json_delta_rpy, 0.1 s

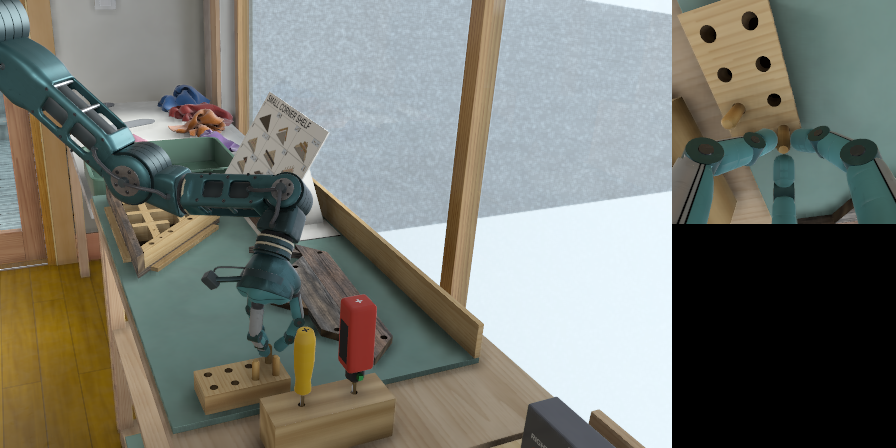R 437 -384 83, 0 0 -100, 71 70 0, 15, tips 0 -16 152, 13 8 153, -14 8 153. Base. Camera 99 -1331 725, 39 83 -39, 91 -41 4

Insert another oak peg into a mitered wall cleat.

{"arm": {"grip": 0.00, "thumb": {"thumb_x": 0.0, "thumb_y": 1.5, "thumb_z": 0.0}, "index": {"index_x": -1.4, "index_y": -0.5, "index_z": 0.0}, "middle": {"middle_x": 1.4, "middle_y": -0.5, "middle_z": 0.0}}}
